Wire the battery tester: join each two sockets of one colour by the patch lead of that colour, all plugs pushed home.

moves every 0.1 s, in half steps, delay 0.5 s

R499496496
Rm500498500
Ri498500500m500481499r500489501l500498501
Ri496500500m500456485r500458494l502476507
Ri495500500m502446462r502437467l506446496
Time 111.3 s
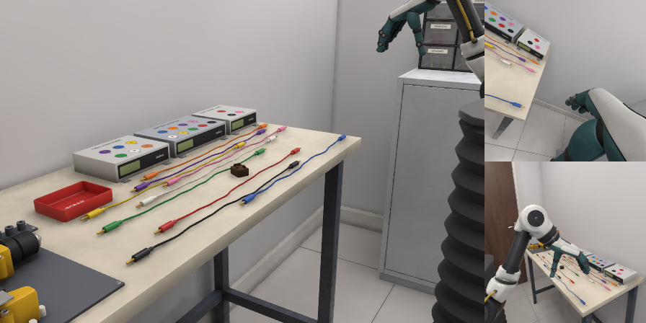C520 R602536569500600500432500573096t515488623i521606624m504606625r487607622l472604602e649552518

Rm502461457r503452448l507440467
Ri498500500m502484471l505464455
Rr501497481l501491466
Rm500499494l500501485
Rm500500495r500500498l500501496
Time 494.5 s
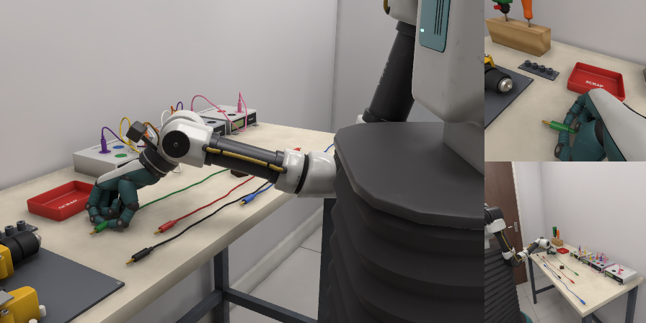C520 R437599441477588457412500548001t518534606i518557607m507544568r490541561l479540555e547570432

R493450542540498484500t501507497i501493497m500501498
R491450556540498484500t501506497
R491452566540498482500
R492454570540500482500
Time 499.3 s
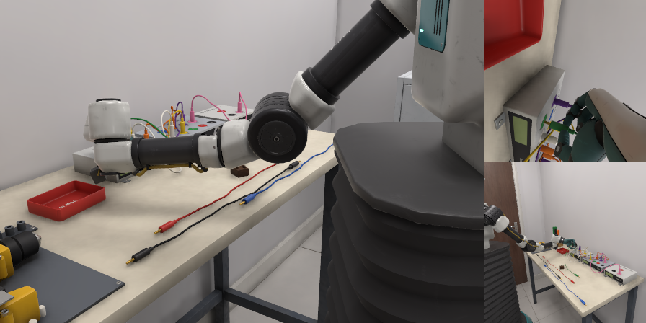C520 R430578509533544583408497539001t518535606i519556608m507545562r490543555l478542550e513552441

R502506499501500498500t506527481i507474478
R502512499
R502516499m500500499
R502518499
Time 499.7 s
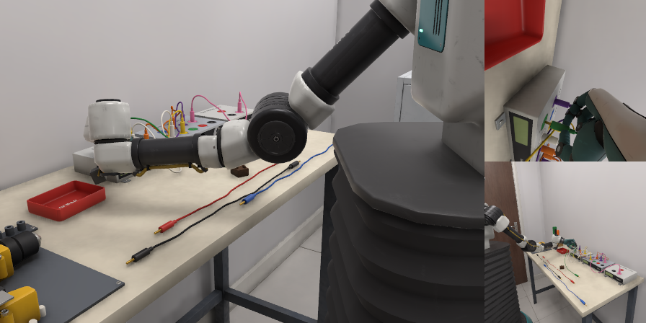C520 R430578509534544583408497539000t517536606i519556608m507545563r490543556l478542551e513552441

R505516497498502499500
R505520497
R505522497
hold
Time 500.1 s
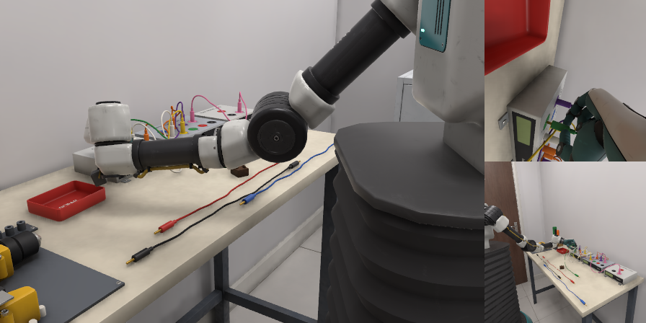C520 R431579509534543584408498539000t517536606i518556609m507545563r489543556l478542551e513552441

Rt506526481i507474478
hold
hold
hold
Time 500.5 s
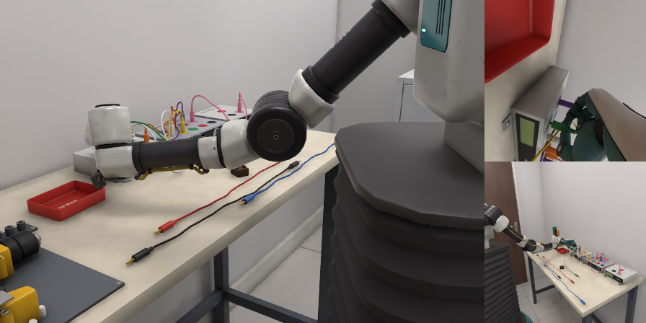C520 R431580509534544583408497539000t516537606i518556609m507545562r489543556l478542551e513552441

hold
R502506499t505520487i505479485
R501502498t502507496i502492496
R501500498500498500500t500499500i500501500
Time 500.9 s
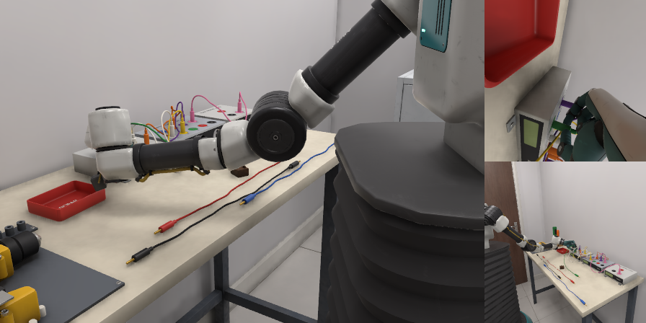C520 R431581509534544583408497540000t515537606i518556609m507545562r489543556l478542551e513552441

R501496498t500497500i500503500
R503486490t500495502i499505500
R505468481t501492502i498509499m500499505r500498503l501498502
R522460464498502501500t502494500i499506499m500498507r500499503l501498503
R545458456495502503500t502499499m500499508r500498506l501498506
R569468458493502502500m499500506r500499503l500499505
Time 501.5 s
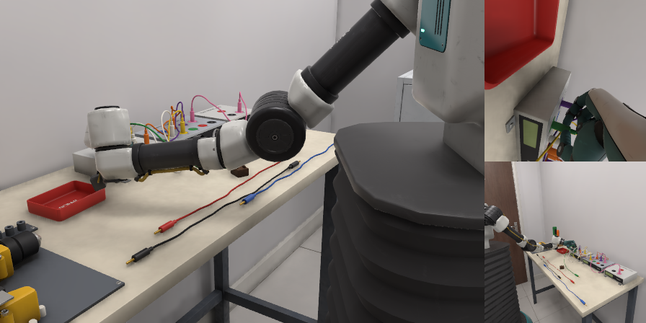C520 R430581509534544583408497539000t515536606i519556609m507545562r489543556l478542551e513552441

R584482464493500502500i500499500m499500504r500500502
R584496473493502502500m500500503r500500502l500500502
R574500478493502502500
R557502486493502502500r500500502l501500502
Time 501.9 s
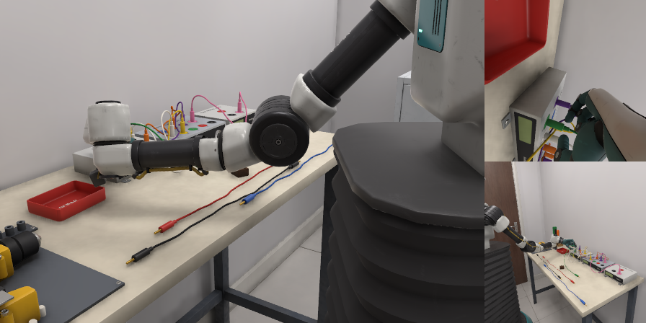C520 R432578505534545583408497539012t516528607i517565608m507544567r490542558l479540553e515554439

R542502490493502502500r500500502
R524500496
hold
Rr500499501
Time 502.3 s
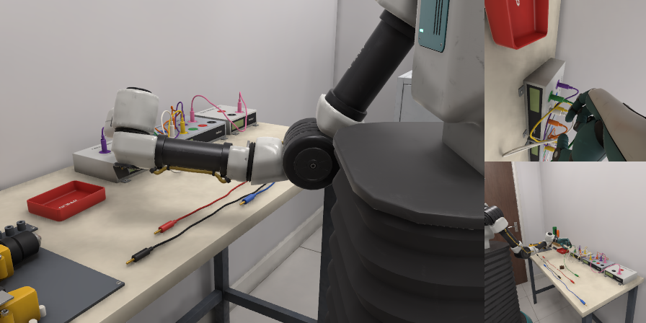C520 R446574498533549580408497539010t517529606i517565608m506543573r490541562l478539558e529563436

hold
hold
R501496496
hold
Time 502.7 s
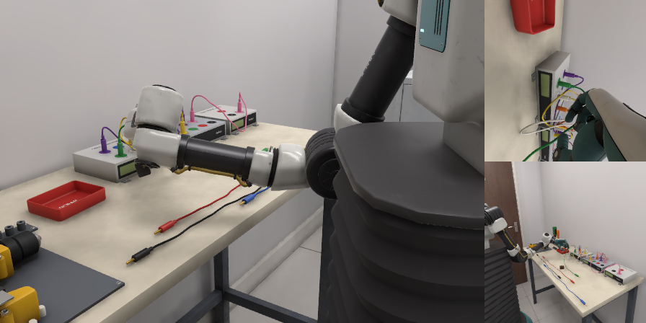C520 R455575496533554578408497540010t518529606i518565608m507543574r490541565l479539560e536567436

B498497500
B495491500
B491484500
B487478501
B484473501
B481468500
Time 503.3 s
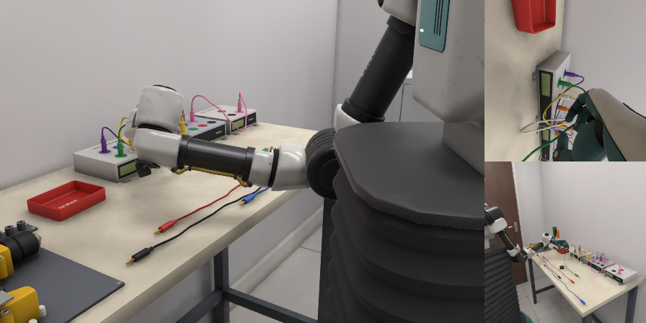C520 R455575496533553578409497541010t518529606i518565608m507543574r490540566l479539560e536567436

B479464500
B478462501
B477461501
B476460500
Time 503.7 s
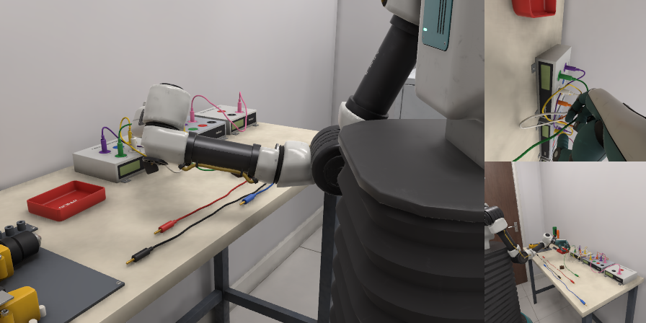C520 R458575502533553578409497541010t518529606i518565608m507543574r490540566l479539560e540567442

B476460500
B478461500
B479464501
B481468501
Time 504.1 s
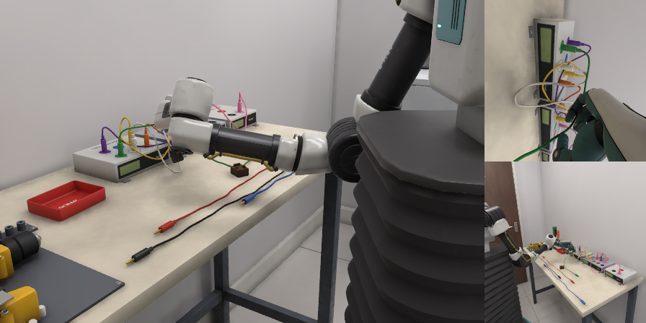C520 R468575516533553578409497540010t518529606i518565608m507543574r490540566l479539560e549567456

B484473500
B487478500
B491484500
B494490500
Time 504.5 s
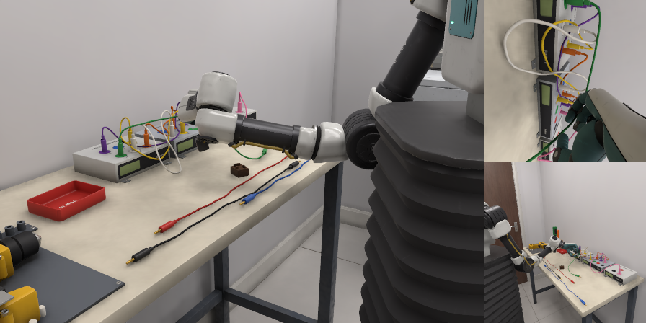C520 R479575533533553578408497540010t518529606i517565608m507543574r490540566l479539560e560567473

hold
hold
B500500500
hold
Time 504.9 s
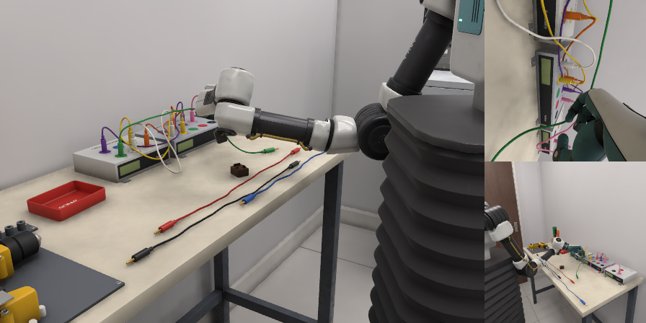C520 R486575544533553578408497540010t518529606i518565608m507543574r490540566l479539560e568567484

R514502502493500502500
R532506496486502507500
R554514490480502507500
R573522484477502508500
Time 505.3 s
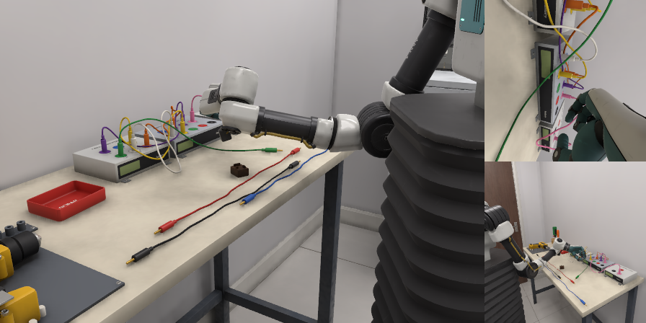C520 R488575547533553578408497540010t518529606i518565608m507543574r490540566l479539560e569567486

R579526482477504508500
R577526483477504508500
R563520488475504508500
R550514492475504508500
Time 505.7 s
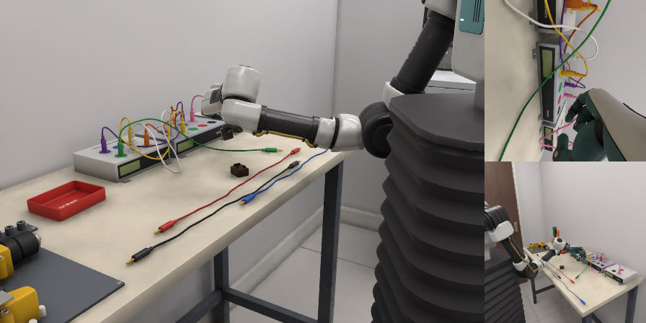C520 R490576547532557576409498541010t518529606i518565608m507543574r490540566l479539560e572567488

R531508494481502507500
R514502495
R503498497
hold
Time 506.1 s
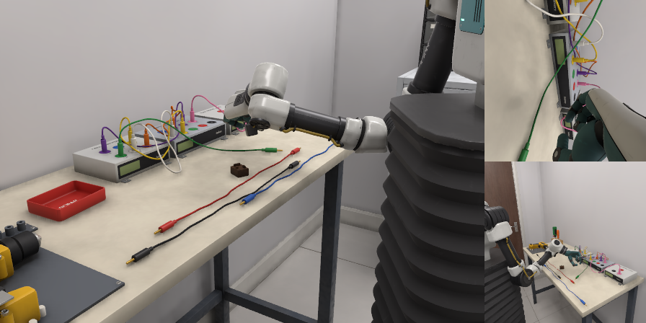C520 R504582543530570565410499543010t518529606i518565608m507543574r490540566l479539560e586570490

hold
R504498501
R505498503500504500500
R507496506500514500500
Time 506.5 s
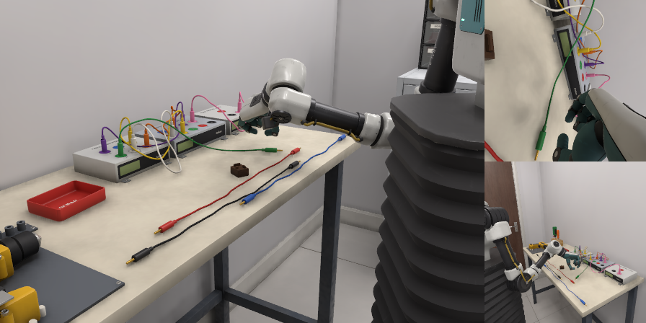C520 R511585542527579556410499544010t518529606i518565608m507543574r490540566l479539560e594570495

R506496508500528500500
R508496510501534498500
R508496510501536498500
R508496510500536500500
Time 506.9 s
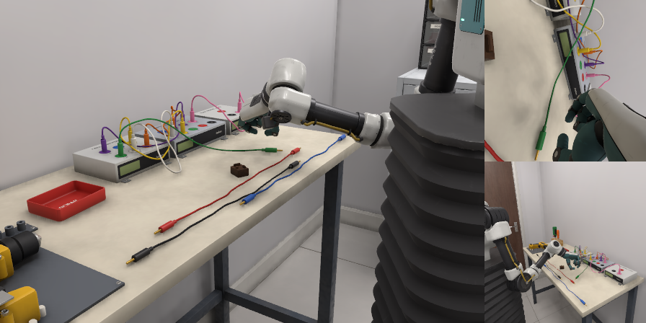C520 R511585542527579556410500544010t518529606i518565608m507543574r490540566l479539560e594570495

R508498508500538500500
R508496510500538500500
R506496508501538498500
R504496507501536498500
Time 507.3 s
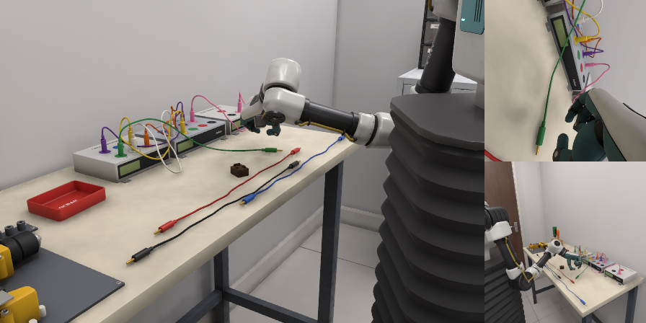C520 R513585544535579551418500557010t518529606i518565608m507543574r490540566l479539560e590570495

R503496505500534500500
R503496503500522500500
hold
hold
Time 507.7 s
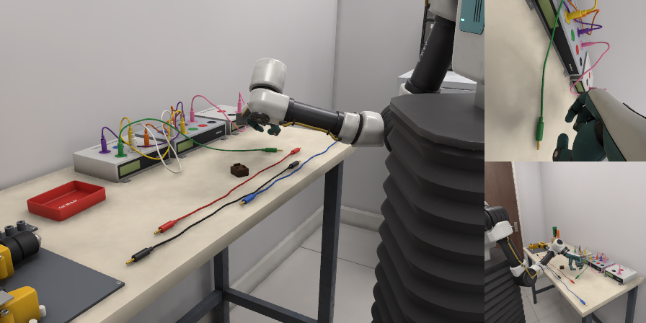C520 R515585546547579540435500576010t518529606i518565608m507543574r490540566l479539560e583569495

hold
R501514498t500497500i500503500
R501530498502500501500
R502544499
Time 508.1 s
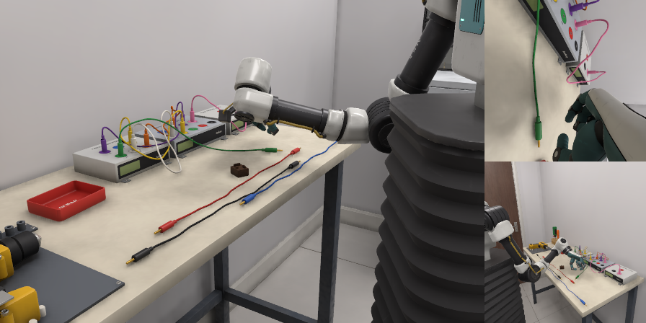C520 R516585547554579529452501588010t518529606i518565608m507543574r490540566l479539560e576567496

R502546499
R502540499
R501530498
R501518498
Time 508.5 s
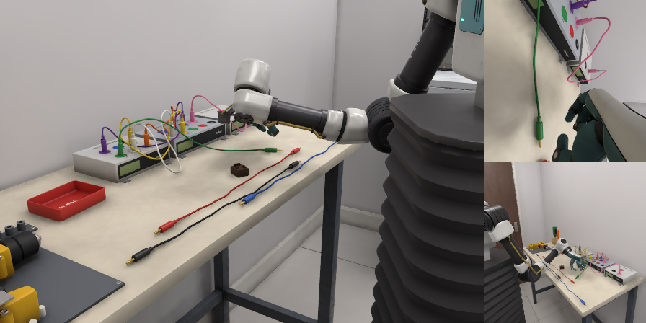C520 R516587547555579529453501588012t517528606i517566608m507543574r490540566l479539560e576567496

R501512496
hold
hold
hold
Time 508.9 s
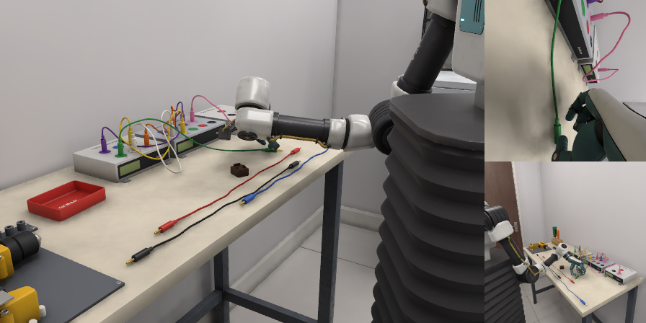C520 R516595547555578529453500588014t518527606i517567608m507543574r490540566l479539560e578568495

Rt500505500i500495500
hold
Ri501495500
Ri501495500
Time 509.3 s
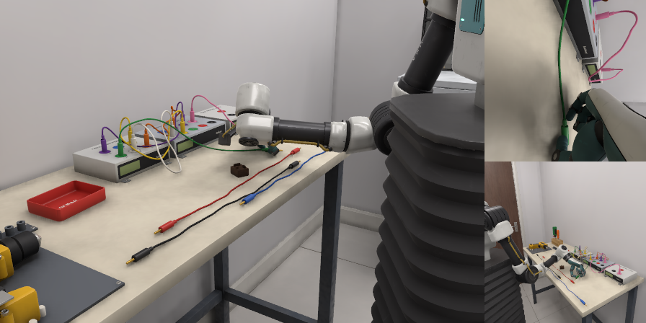C520 R516598547555578529453500588014t518527606i517568608m507543574r490540566l479539560e578568494

Rt500501500i501495500
Rt500502500i500495500
Rt500503500i500495500
Rt500503500i500499500
Rt500500499i500499499l500500499
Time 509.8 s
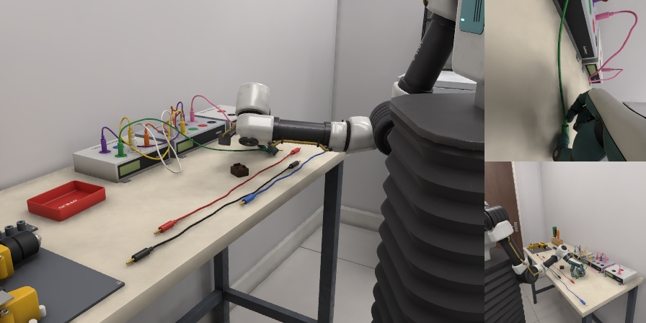C520 R516598547555579529453500588008t518531606i518564608m507543574r490540566l479539560e579568494

Rt501502498i501497498m500500497r500500497l500500498
Rl501500497
Rt500502499m500500497r500500497
Ri500498500m500500497r500500497l501500497
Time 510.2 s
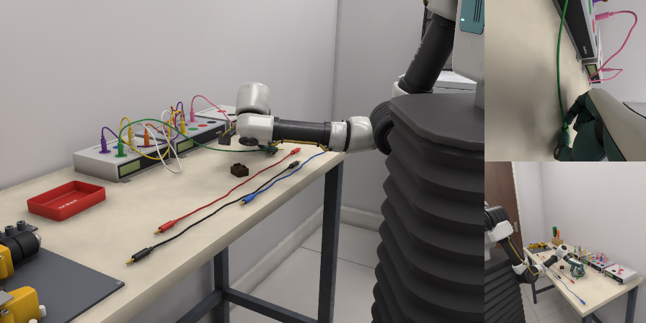C520 R516598547555579529453500588003t517533607i518559608m507543574r490540566l479539560e578568494

Rt500501500m500500497
Rm500500497r500501498l500501498
hold
Rt500502499
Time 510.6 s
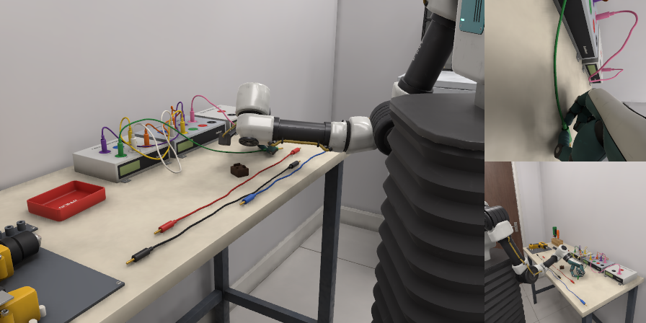C520 R516598547555579529453500588002t518534606i519557607m507543572r490540564l479539558e579568494

Rt500503499i500497499r500501499
Rm500501499r500501498l500501499
Ri501496499m500501498
R500496500t501505497i501495498
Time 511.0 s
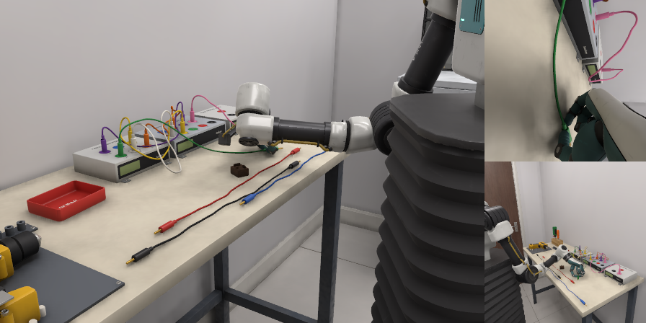C520 R516598547555579529453500588001t518534606i519557607m507544568r490540560l479540555e578568494

R500490500t502511494i502490495
R496484501499500504500t503516491i503486492l500500499
R491476502498502516500t502512494i502489494m500500498r500501498l500501498
R484470504495506528500t501509496i502492496
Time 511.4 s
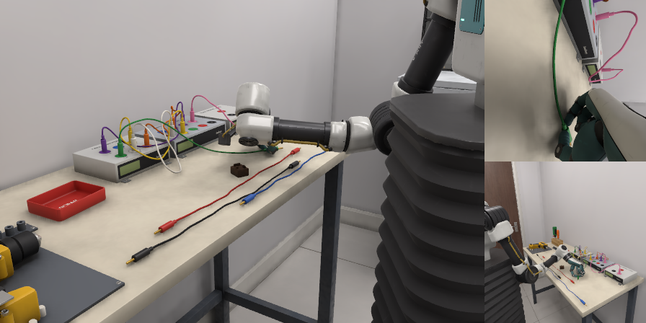C520 R516598547555579529453500588002t517534606i519557607m507544567r490542559l479541554e578568494

R480466507493508535500t500508496
R473464509490508537500m500501499r499501499l500500499
R465462514490508539500
R459460514492508539500
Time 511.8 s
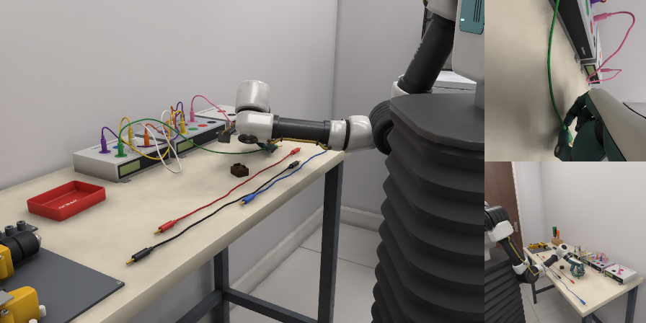C520 R515596547553580529453500588001t519534606i518557608m507544565r490542558l478541553e578568494

R453460514492508537500
R448462515490508537500
R446462517490508539500
R448464517492508539500
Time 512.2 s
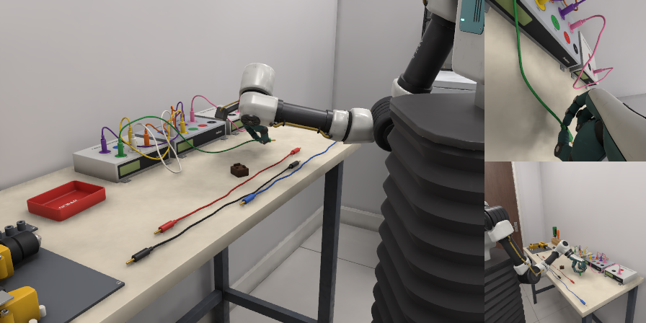C520 R510591548535591522458494591001t518535606i520557608m507545563r490543556l478542551e580567499

R448464517492508539500
R446464517492508539500
R444466516492508539500
R446472517492506537500t500509496i500491495
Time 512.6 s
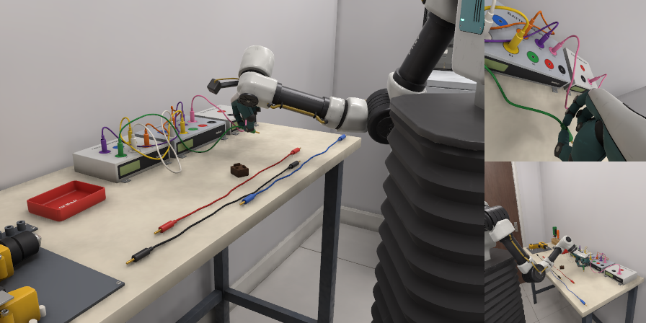C520 R499584552511598514465490593001t518535606i520557608m507545563r489543556l478542551e578564505

R446472517492506537500
R446474517490508537500
R451478514490508539500
R453482514492508539500
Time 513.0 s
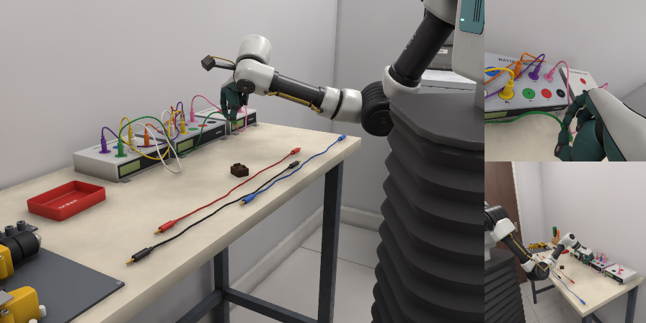C520 R488578555486599509474488596001t518535606i520557608m507545563r489543556l478542551e576562511

R460488512492508539500t501510494i502490494
R464492511492508539500t501509495i502491495
R471500509492508537500
R478504506492508537500
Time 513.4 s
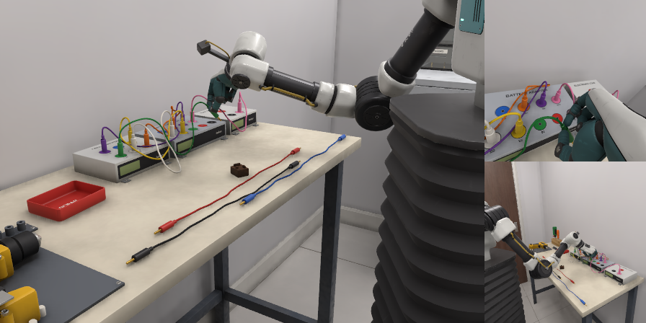C520 R476573559462593504481488598002t518535607i518557608m507545563r489543556l478542551e573559514

R485510502490508539500
R494514500490508537500
R500510500493504525500
R502502499499502510500
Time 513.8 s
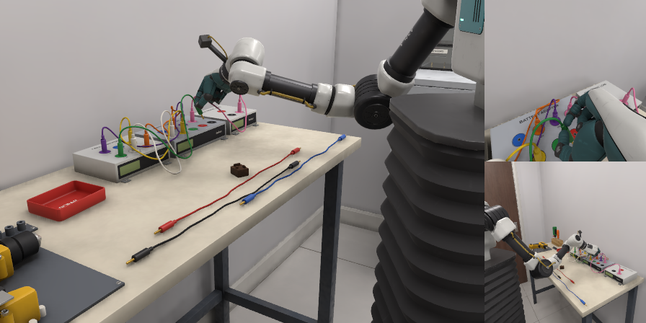C520 R467571561440580501489490599002t518535607i519557608m507545563r489543556l478542551e573558515

hold
hold
R501496498500500500500
hold
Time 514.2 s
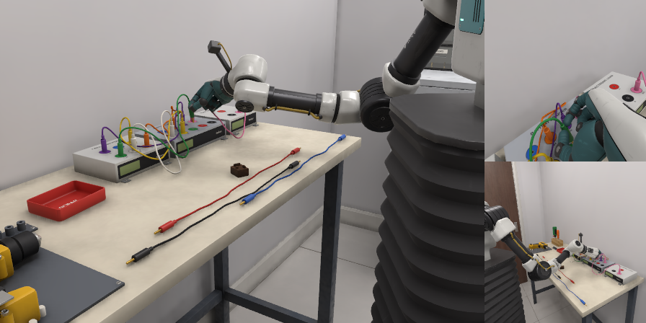C520 R463573562422563501497495600002t518535607i519557608m507545563r489543556l478542551e577560514

R502498499499500502500
R503504497497500503500
R503510495497500503500
R502514494495498503500
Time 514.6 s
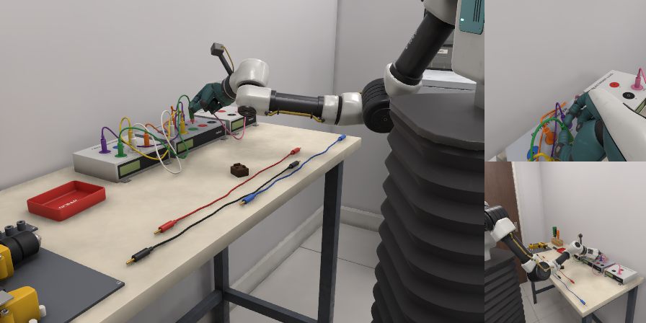C520 R463574562421561501497495600002t518535607i519557608m507545563r489543556l478542551e578560514

R501512496497498503500
R500510500
R500506500
R502506499
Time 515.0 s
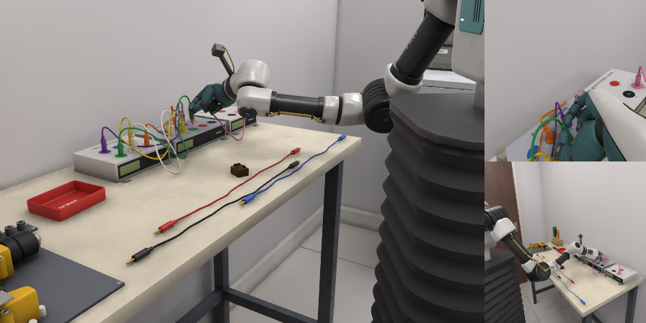C520 R463574562420560500497496600002t518535607i519557608m507545563r489543556l478542551e578561514

R505508497t501512494i502489494
R509510496t500514493i502487492
Rt501515492i502485491
R505506497t502517490i501484489
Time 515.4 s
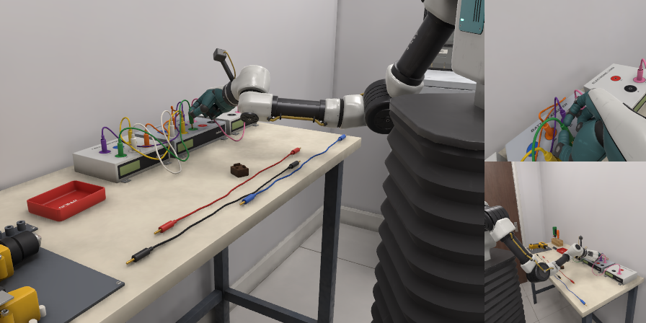C520 R463577562419559498496497600002t518535607i519557608m507545563r489543556l478542551e579561514

Rt502519488i502482488
Rt502516491i503487492
Rt499497502i499502503m500499502r500499502l501499502
Rt499502502i500498502m499498511r501497510l501497509
